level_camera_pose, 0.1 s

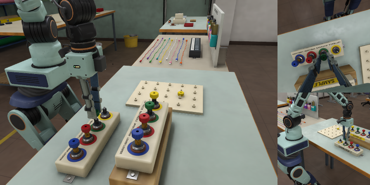R -145 314 514, 1 100 0, 26 0 97, 24. Base. Camera 1277, -2 46 89, 100 3 0
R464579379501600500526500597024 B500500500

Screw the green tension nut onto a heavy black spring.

R464579378501600500526500597000
